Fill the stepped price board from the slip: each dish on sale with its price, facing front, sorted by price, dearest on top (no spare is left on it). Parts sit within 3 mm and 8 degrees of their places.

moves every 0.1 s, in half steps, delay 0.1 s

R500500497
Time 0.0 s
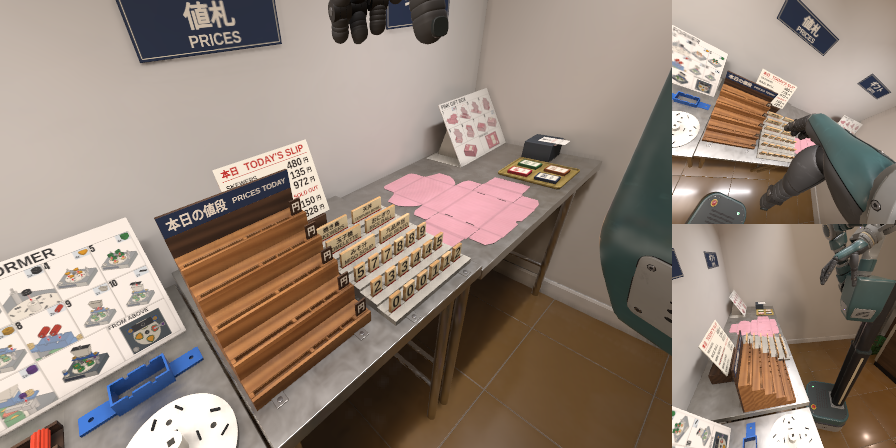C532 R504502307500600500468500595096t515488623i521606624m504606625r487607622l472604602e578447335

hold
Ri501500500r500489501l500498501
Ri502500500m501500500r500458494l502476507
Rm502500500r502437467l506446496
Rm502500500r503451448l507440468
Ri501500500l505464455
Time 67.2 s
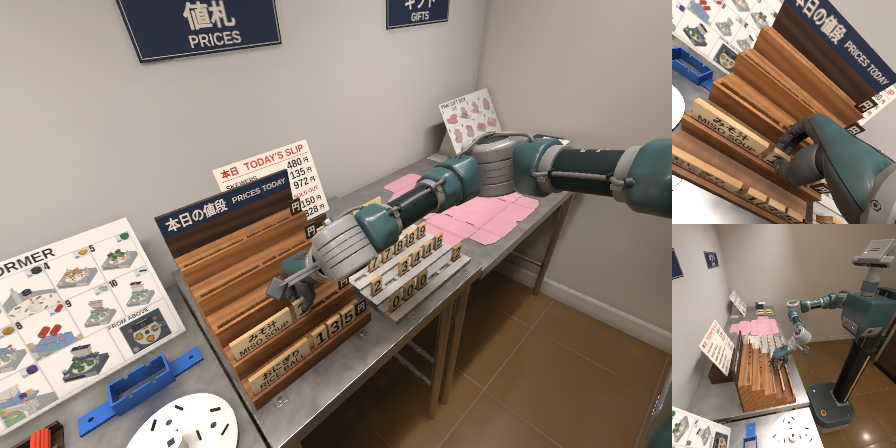C532 R471612354492599507436489576011t516534624i524561625m506560625r490542558l478540553e562560374

R502472499t500498501m500501500r500499504l501498504
R506470501r500497504l501499505
R518474509t500496500i500504500m500504500r500498503
R536480522t500495500m500505500r500499503l500500503
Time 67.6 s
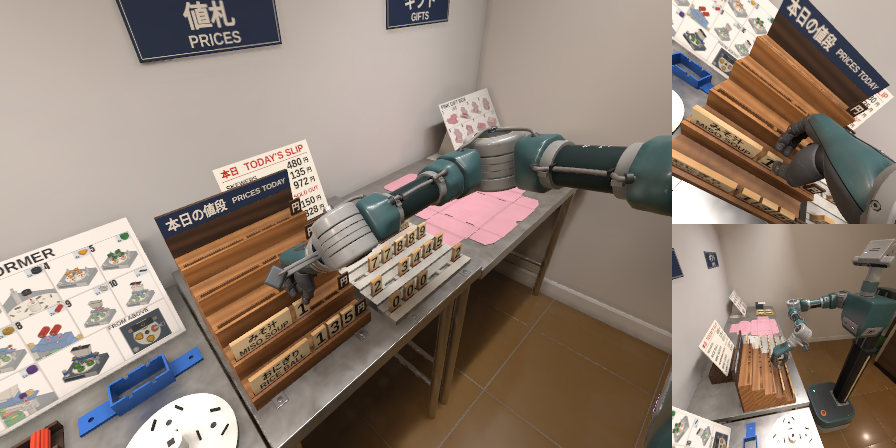C532 R473607355492599507436489576015t515532624i524562625m506562625r490539563l479539558e564558376

R556486534e558486528
R574490543502500499500l500500501e578484532
R586496552r500501501e595490531
R589502556e607492527
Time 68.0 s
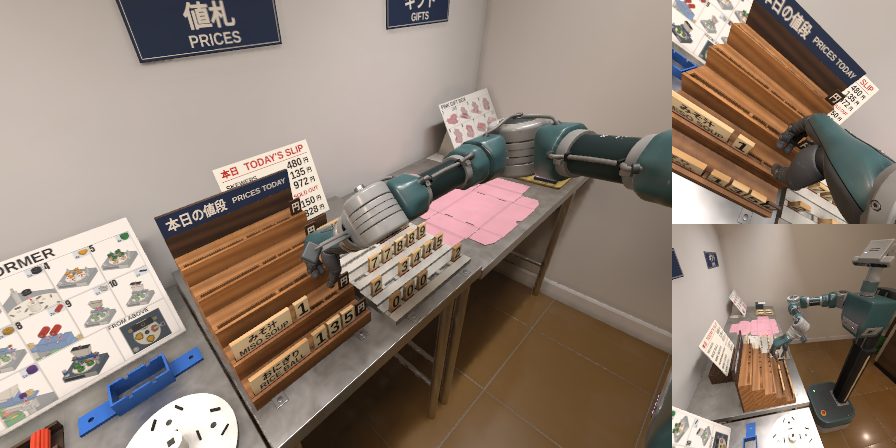C532 R488605365492599508436489576022t515528624i524565625m506566625r490539565l479539559e581555382

R589506559502502499500r500501501e612494520
R590510561e613492512
R589514562
R587514563502500499500
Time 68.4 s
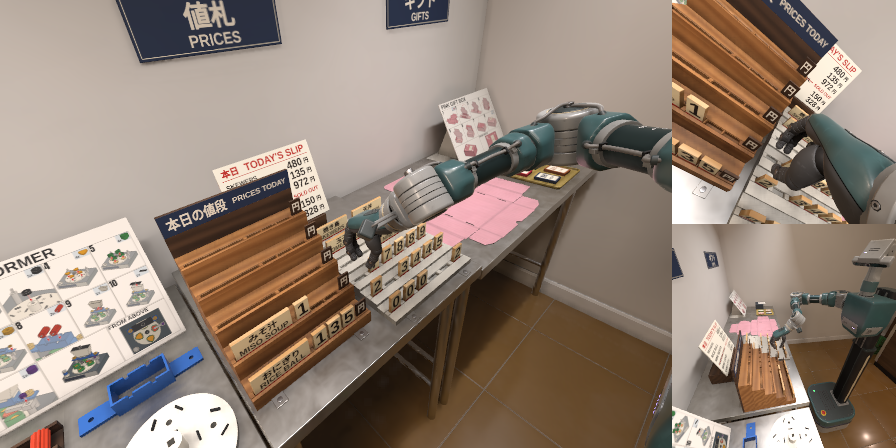C532 R508607379492599508437489577022t515528624i524565625m506566625r490540566l479539559e605553385

R587516563
R586518562503502500500e603490481
R584518563e599484476
R584520563
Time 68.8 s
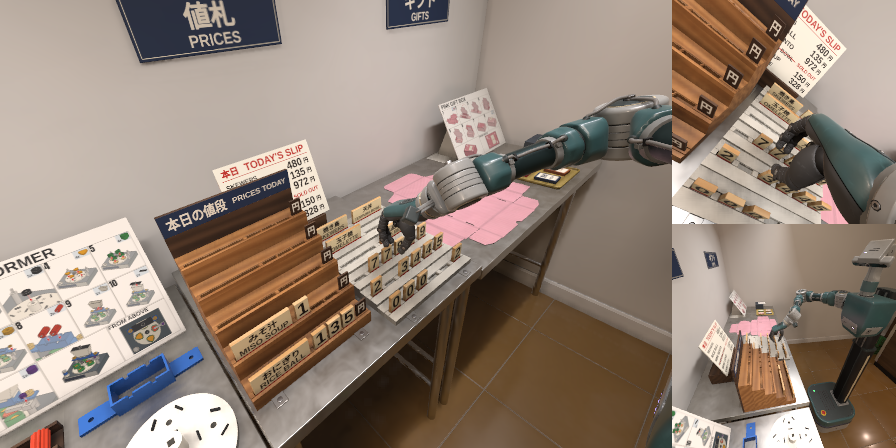C532 R527611393492599510437487577022t515528624i524565625m506566625r490540566l479539559e628552381

R584520563
R583522561
R579522560
R570520554502502499500
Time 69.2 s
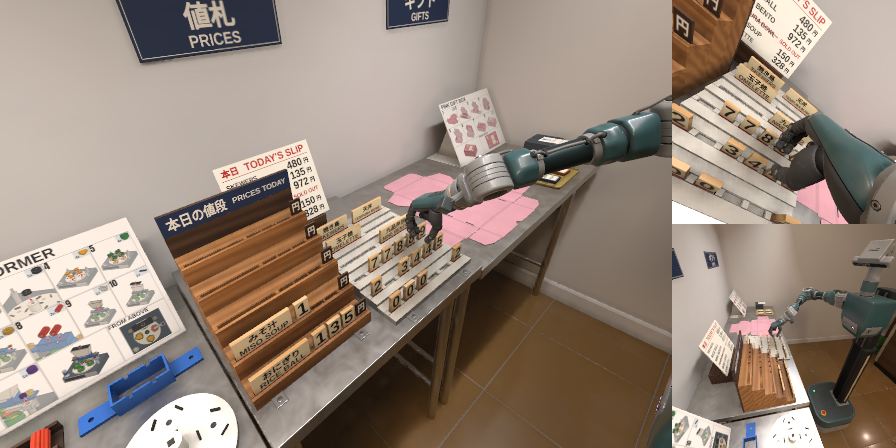C532 R545616407493599510437488577022t515528624i524565625m506566625r490540566l479539559e644550373

R559518545
R542514533
R526510520
R512504508
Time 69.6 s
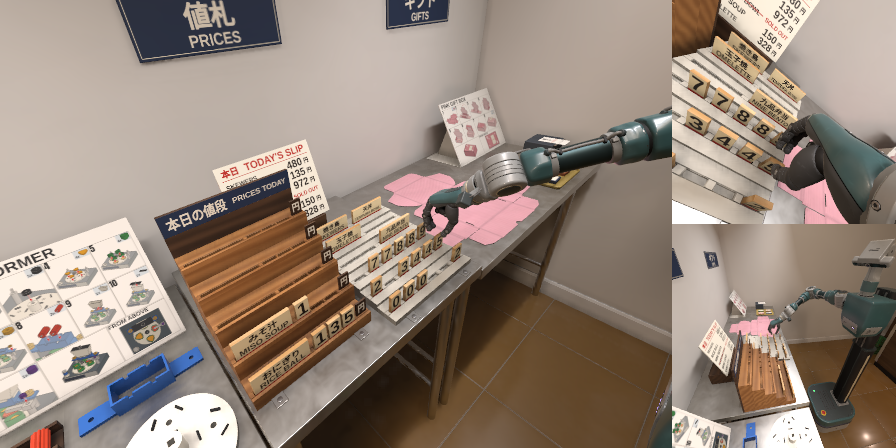C532 R556619415493599510438488577022t515528624i524565625m506566625r490540566l479539559e650549370

R503500500
hold
hold
R499512493501500502500
R499524493
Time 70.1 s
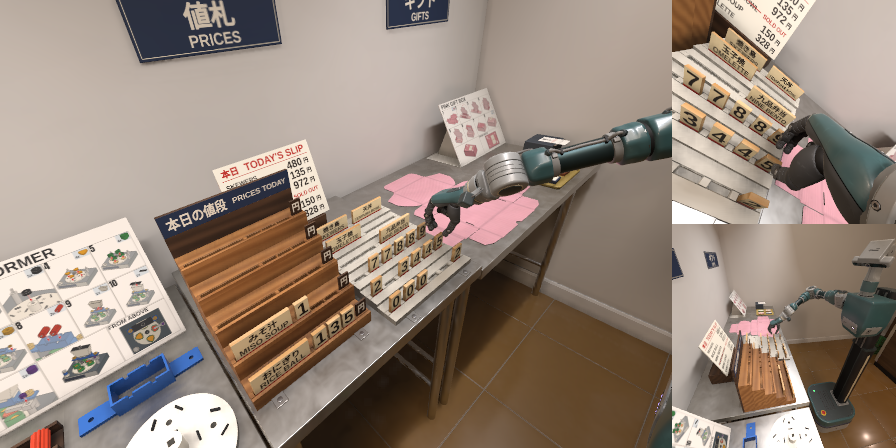C532 R556619415493599511438487577022t515528624i524565625m506566625r490540566l479539559e651549370

R501526494
R499520496t500503500i500498500m500498500
R500512497t500505500i500496500m500495500
R500504497t500502500i500498500m500498500
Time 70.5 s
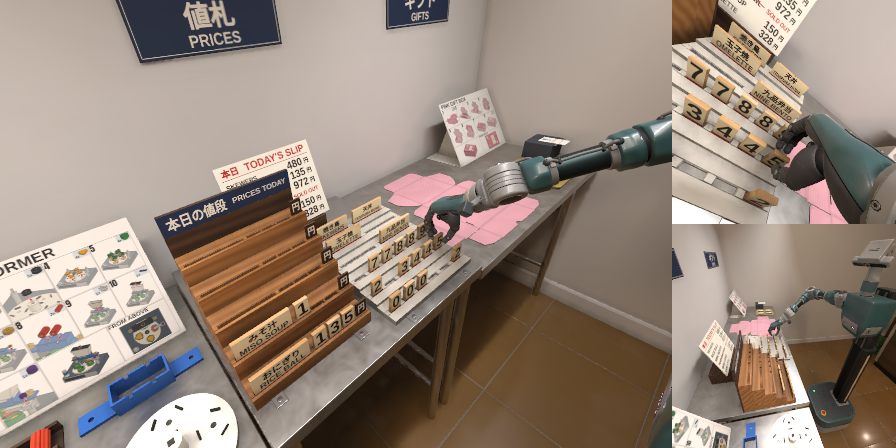C532 R556625415493599511438487577020t515529624i524564625m506565625r490540566l479539559e650551370

Rt500505499i499498500m500498500
Rt500501500i500499500m500499500
Rt500504499m500498499
R499500498t499500500i500499500m500498500
Rt500503500i500496500m500496500
Rt500502501i500496500
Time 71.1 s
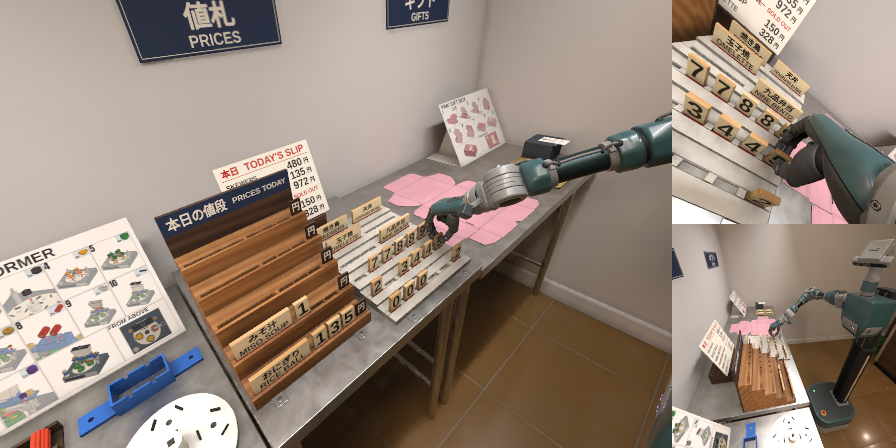C532 R556625415493599511438487577011t515534624i524561625m506560625r490540566l479539559e650551370

R500498497t500503500i500495500m500496500
Rt500504500i500495500m500496500
Rt499500500i500499500m500495500
Rt500505498i499498499m500499499
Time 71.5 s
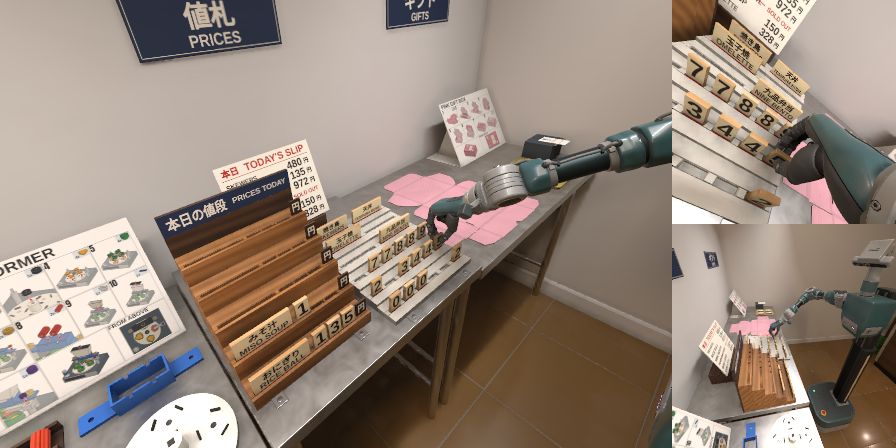C532 R556625415493599511438487577005t515536625i524556626m506556625r490540566l479539559e650551370

Rt501513496i499496498m500497498r500500498l500501498
Rt502519493i498493497m499495496r500500497l501500497
R500496497t502517494m499493496r500500497l501501497
R500476497i498491497m499492496r500500497l501501498
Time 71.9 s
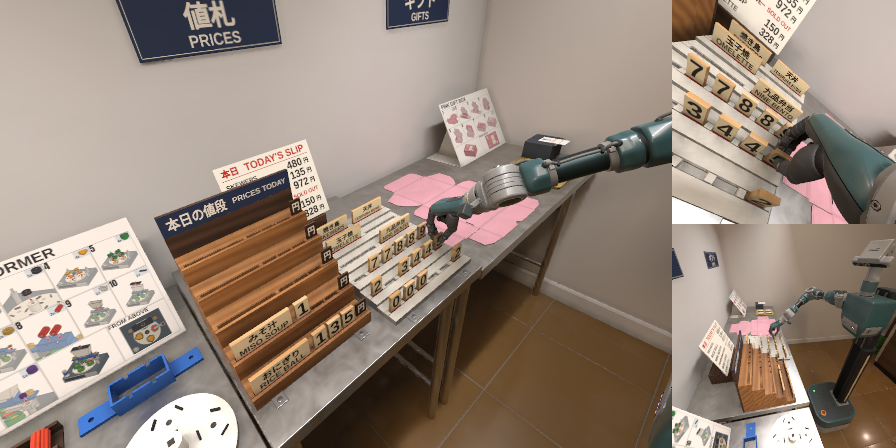C532 R556625415493599511438487577003t515538624i523556625m506556625r490540563l479539557e650551370

R502454499r500500497l500500498e509480495
R500440497r500500497l500500498
R495434494
R479436484r500501497l500501498
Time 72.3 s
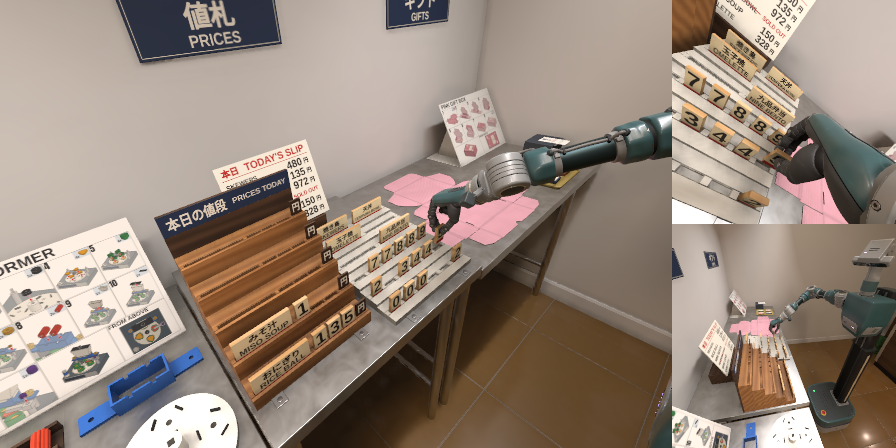C532 R556615415493599511438487577003t515538624i523556625m506556625r491540560l479540554e652547369

R458442470
R437452453500500497500
R422458442r499501498l500501498
R414466435499500498500e427498541
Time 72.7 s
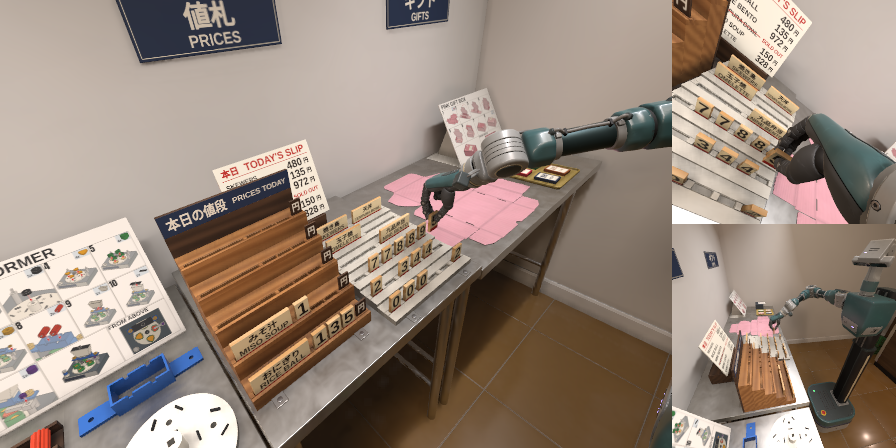C532 R543603406493599511438487577003t515538624i523556625m506556625r490541557l478541552e644547374

R412472432e425496540
R413476431r500502499e414502536
R412480430e406504533
R414484428499498498500e399504528
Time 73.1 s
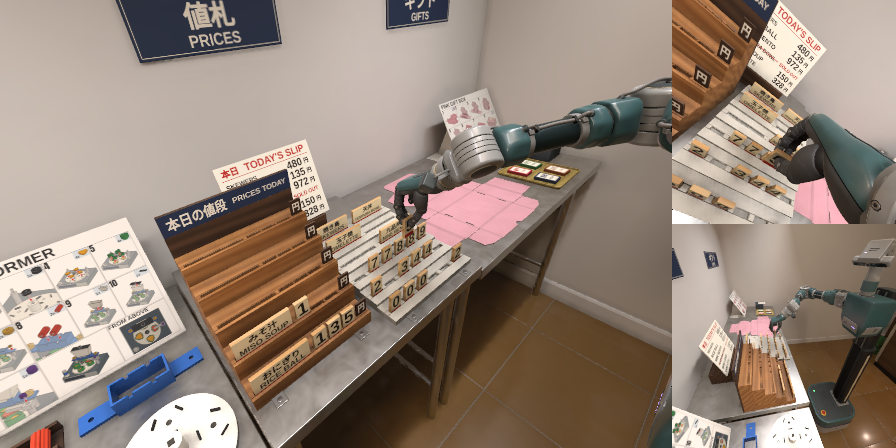C532 R526598393494599510438488577003t515538624i523556625m506556625r490543556l478542551e624547382

R414484428e397502522
R415486427e393500514
R415490427e389502505
R415500427e387508497
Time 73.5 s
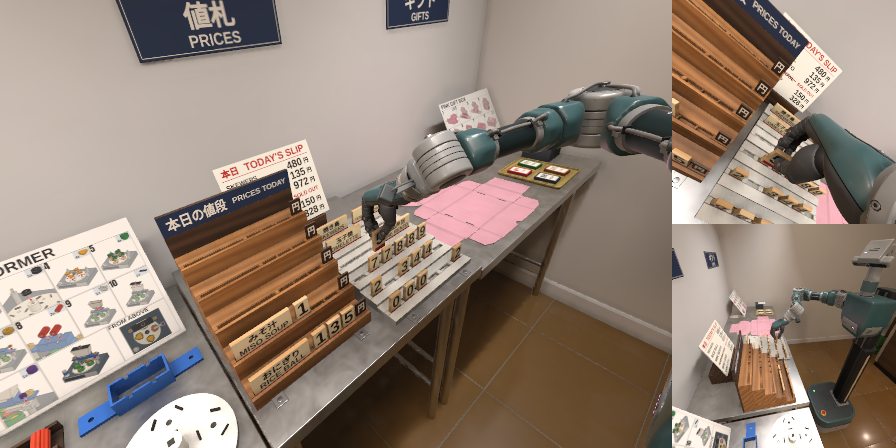C532 R507595378494599509437489577003t515538624i523556625m506556625r490543556l478542551e600547386

R414508428e387510488
R418520433e394516480
R422532442498500501500e405522474
R433544459e426526475
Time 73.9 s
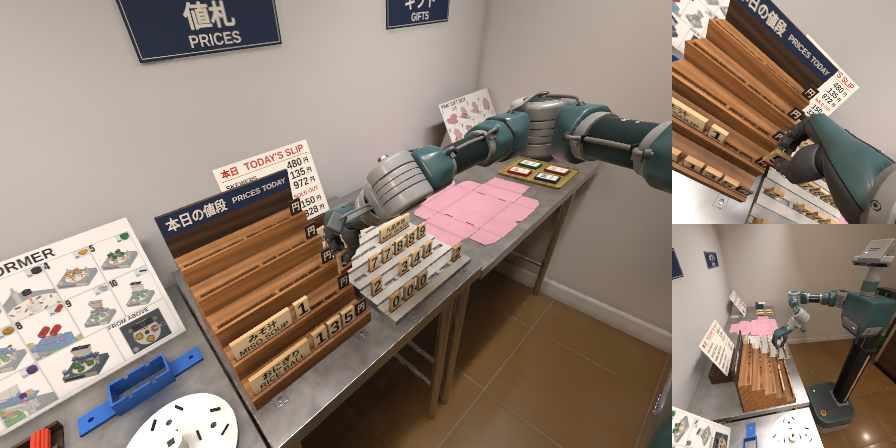C532 R489598364494599509437489577003t515538624i523556625m506556625r490543556l478542551e577550382

R446550474500500500500
R464544488
R478532495
R490518498
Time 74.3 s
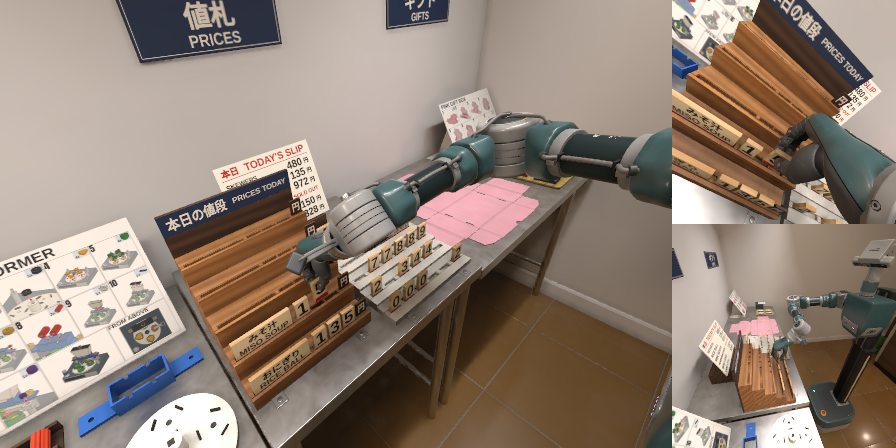C532 R478608360495599509437490577003t515538624i523556625m506556625r490543556l478542551e568555378

hold
hold
hold
hold
R500500497500498503500
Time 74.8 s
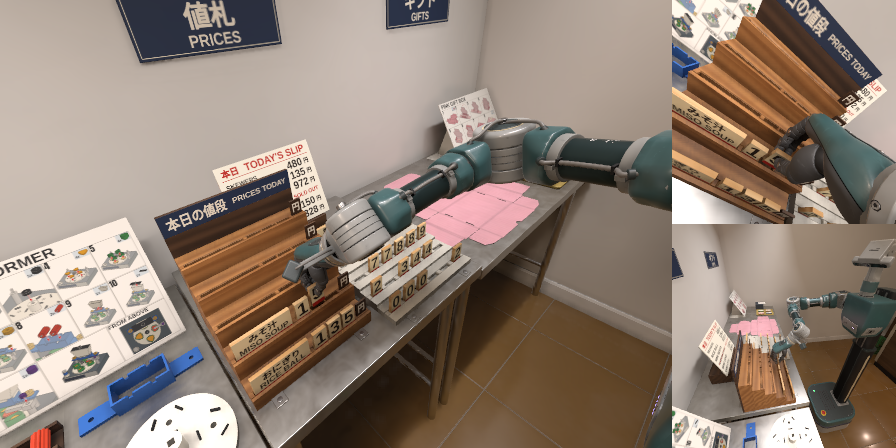C532 R478609360494599509437490577003t515538624i523556625m506556625r490543556l478542551e568556378

R500502497499496506500
R500504497498496507500
R499506496
R499508496
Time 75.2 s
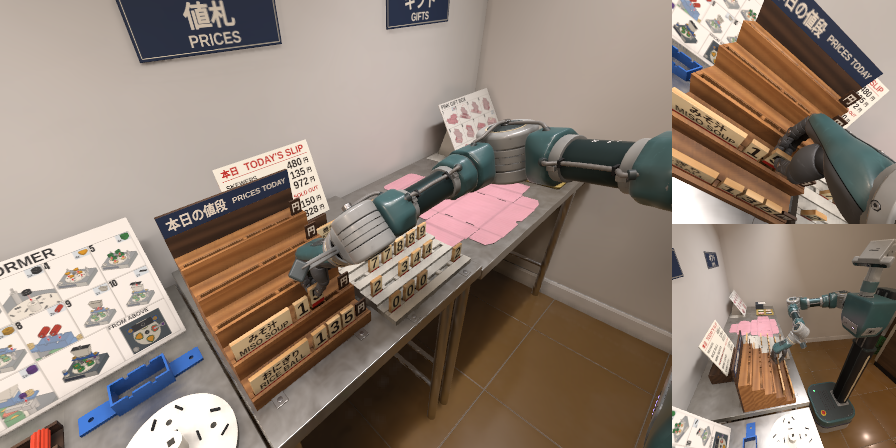C532 R477610360490599508436488576003t515538624i523556625m506556625r490543556l478542551e570557379

R500510497
R500510497
R500510497
R499508498t501516494m500493497
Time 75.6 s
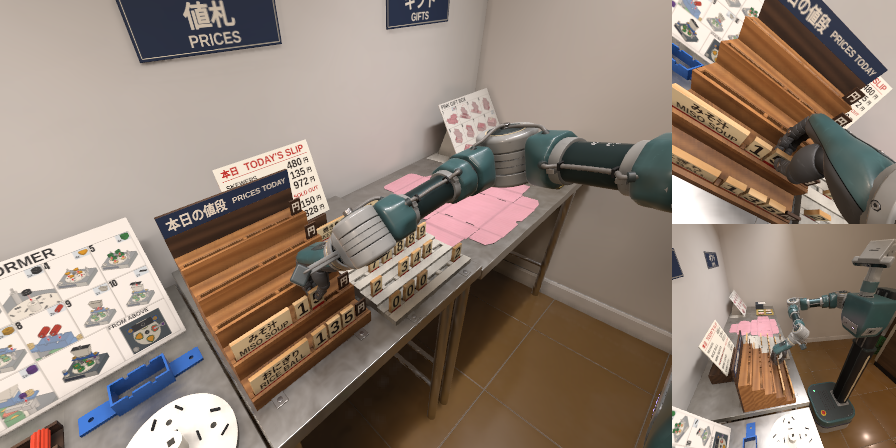C532 R477613359490599507436488576003t515538624i523556625m506556625r490543556l478542551e570559378

R499508498
R500510497
hold
R499500498
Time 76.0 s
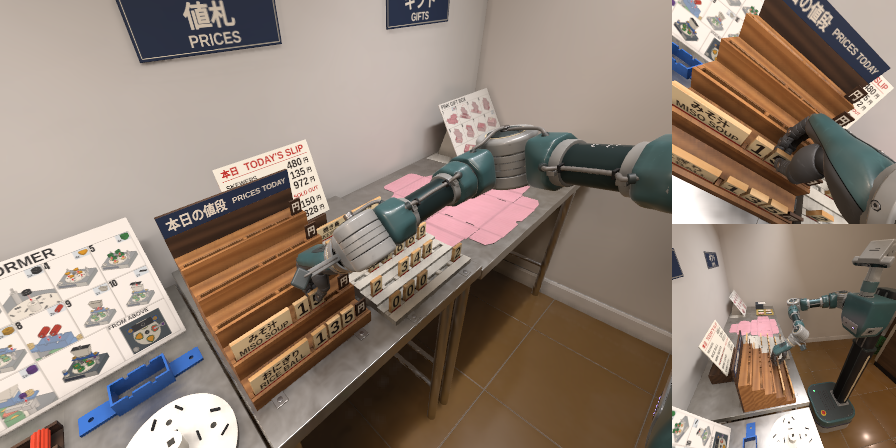C532 R477613359490599508436488576003t515538624i523556625m506556625r490543556l478542551e570559378

R499500498500500500500
R500500497
hold
hold
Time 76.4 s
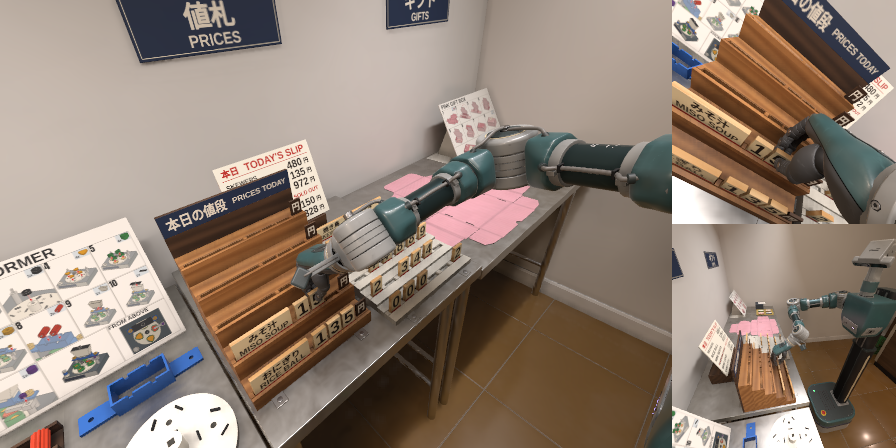C532 R477613360490599508436488576003t515538624i523556625m506556625r490543556l478542551e570559378

hold
Rt501512496i499493497m500495498
Rt500504499i500498499m500498499
Rt500499500i500501500m500501500
Rt500499500i500501500m500501500
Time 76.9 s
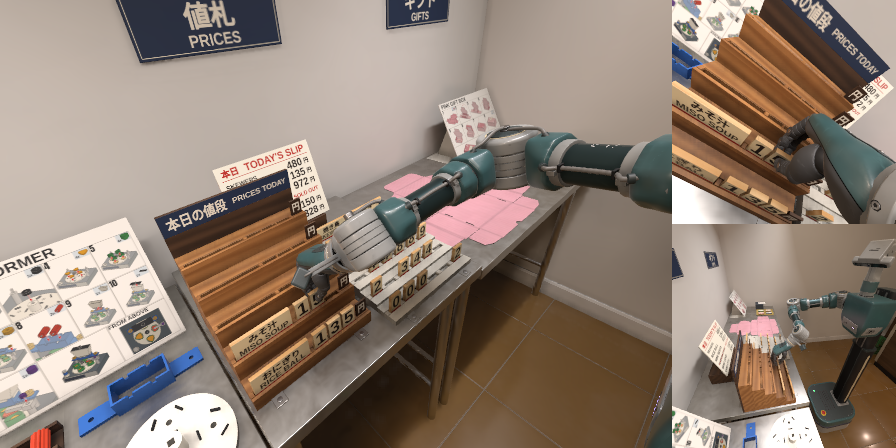C532 R477613360490599508436488576006t515536624i523557626m506557625r490543556l478542551e570559378

Rt500498500i500502500m500502500
Rt500498500i500502500m500502500
Rt500497500i499503500m500503500
Rt500498500i500503500r500498502l500499502
Rr500499504l500499503
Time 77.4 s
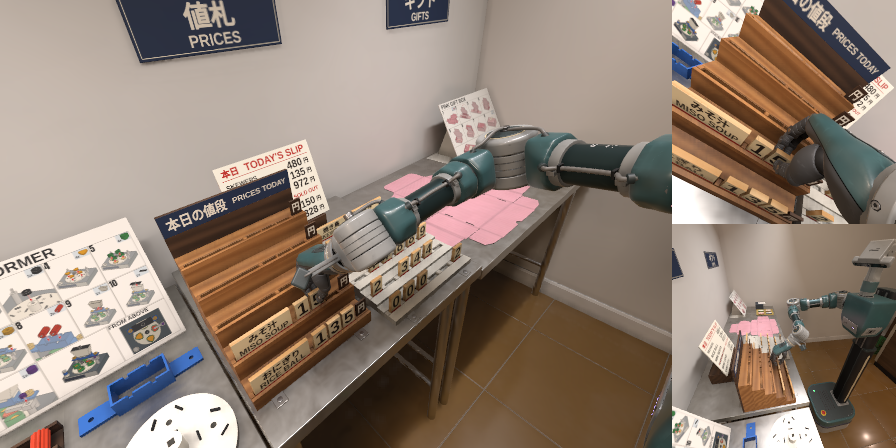C532 R477614360490599508436488576012t514534624i523560625m507560625r490543556l478542551e570559378

Rr500497504l501497504
R500496497r500497503
R499484496r500498503l501499502
R500470497l500500502
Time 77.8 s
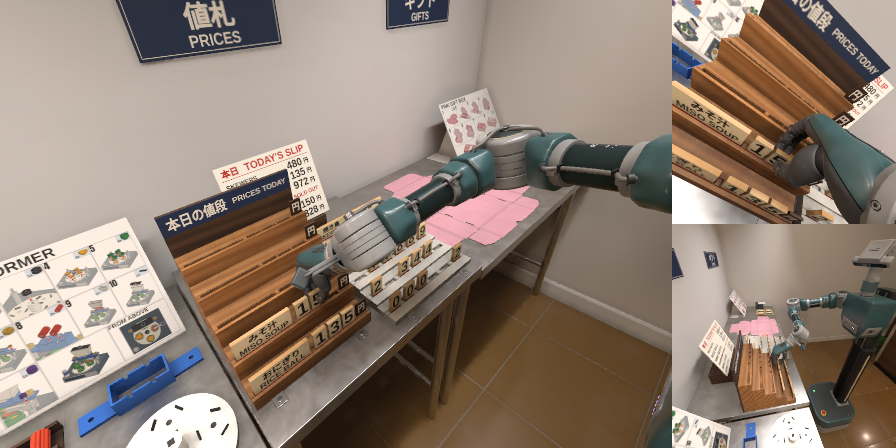C532 R477613359490599508436488576013t514533624i523562625m507561625r490539561l479539555e570559378

R508462504r500500502
R520466509t501497500i500502500m500503500r500500502l500500502
R543476512502500499500t501495500i500504500m500505500r500500502
R563488511503502497500t500496500m500504500r500500502l501500502e551488518
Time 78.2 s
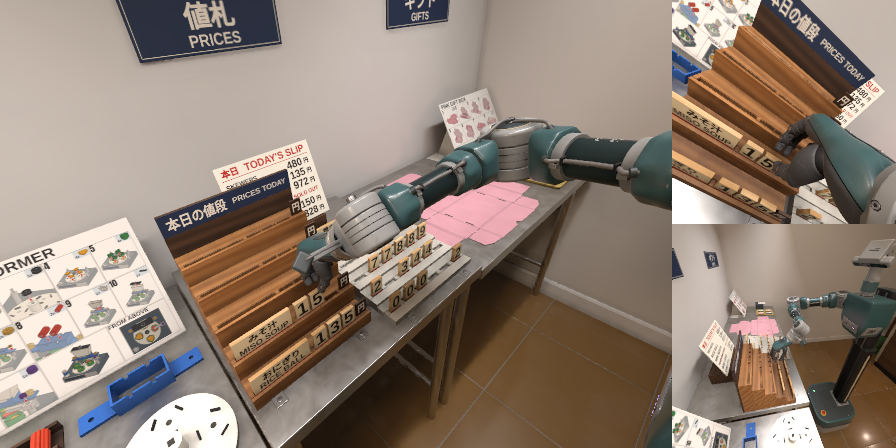C532 R481606361490599508436488576016t515532624i523563625m507563625r490539563l478539557e575556381

R580506510e566494518
R590522510502502499500t500499500r500501501e581504517
R594536511502502496500r500501501
R591546511
